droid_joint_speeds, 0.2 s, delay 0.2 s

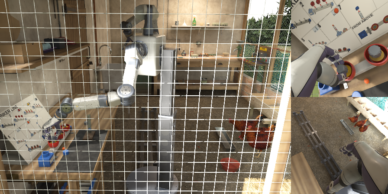R joints -18 142 51 139 -48 98 28, 300 -250 1350, 38 -8 -92, -61 -77 -18, 96, tips 15 -12 123, 21 106 124, 4 106 125, -13 107 122, -28 104 102. L joints -19 50 26 78 57 -47 -7, 401 665 950, 0 0 -100, -94 -35 0, 20, tips 15 -29 124, 23 -64 125, 6 -63 125, -10 -43 56, -22 -41 51. Torso joints 895. Base. Camera -456 1618 1571, 29 -91 -31, -95 -31 1

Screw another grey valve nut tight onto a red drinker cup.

[0.00, 0.02, 0.01, -0.01, 0.01, 0.00, 0.00, 0.00, 0.000, 0.000, 0.000, 0.000, 0.000, 0.000, 0.000, 0.000, 0.000, 0.000, 0.000, 0.000, 0.000, 0.000, 0.000, 0.02, -0.06, 0.02, 0.06, -0.27, -0.03, 0.32, 0.73, -0.003, 0.035, 0.005, 0.001, -0.028, 0.003, 0.000, -0.026, 0.005, 0.000, 0.000, 0.000, 0.000, 0.000, 0.000, 0.000, 0.000, 0.000, 0.00]
